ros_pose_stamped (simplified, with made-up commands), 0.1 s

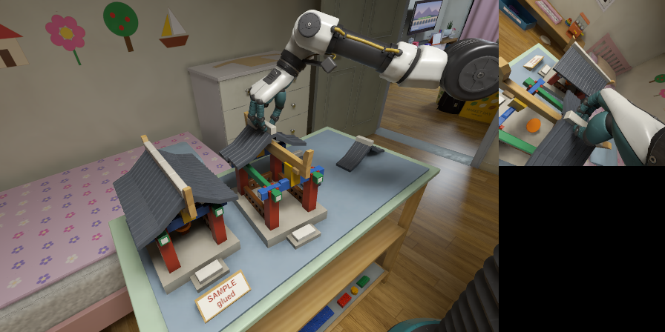R 691 -163 282, 14 -11 -98, 68 74 1, 10, tips 15 32 124, 24 57 126, 5 58 125, -10 43 56, -22 42 51. Base. Camera 513 405 545, 32 -77 -55, -94 -34 -7
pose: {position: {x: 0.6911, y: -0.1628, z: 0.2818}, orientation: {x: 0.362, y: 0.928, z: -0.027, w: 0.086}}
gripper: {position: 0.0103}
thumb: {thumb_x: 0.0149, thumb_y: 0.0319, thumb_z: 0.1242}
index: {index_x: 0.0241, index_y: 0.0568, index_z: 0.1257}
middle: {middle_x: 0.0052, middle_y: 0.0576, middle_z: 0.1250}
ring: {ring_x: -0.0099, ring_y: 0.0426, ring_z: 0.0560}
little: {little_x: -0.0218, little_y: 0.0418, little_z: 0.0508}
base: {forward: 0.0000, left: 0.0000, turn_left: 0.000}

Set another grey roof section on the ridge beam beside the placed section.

pose: {position: {x: 0.6919, y: -0.1640, z: 0.2784}, orientation: {x: 0.362, y: 0.928, z: -0.027, w: 0.087}}
gripper: {position: 0.0000}
thumb: {thumb_x: 0.0186, thumb_y: 0.0568, thumb_z: 0.1144}
index: {index_x: 0.0211, index_y: 0.0428, index_z: 0.1198}
middle: {middle_x: 0.0054, middle_y: 0.0477, middle_z: 0.1202}
ring: {ring_x: -0.0101, ring_y: 0.0428, ring_z: 0.0559}
little: {little_x: -0.0214, little_y: 0.0418, little_z: 0.0507}
base: {forward: -0.0001, left: 0.0000, turn_left: 0.000}
